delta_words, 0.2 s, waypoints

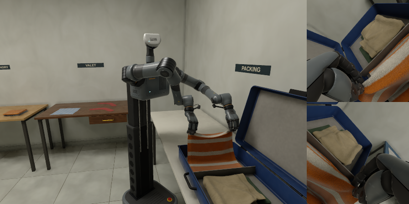R 249 487 1085, -13 99 -5, 17 -2 -98, 0, tips 16 43 122, 24 57 125, 6 58 126, -13 49 121. L 530 488 1124, 14 99 1, -5 -1 100, 0, tips 19 -45 121, 25 -60 125, 6 -58 126, -13 -51 121. Base. Camera 723, 0 25 97, 100 2 0

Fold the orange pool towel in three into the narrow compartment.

R left 2 down 18 away 15 tipaway 1t507529484i498478490m500487494r500500500 L left 3 down 19 away 16 tipaway 0t503474486i498523490m500513494r500500500 B500500500
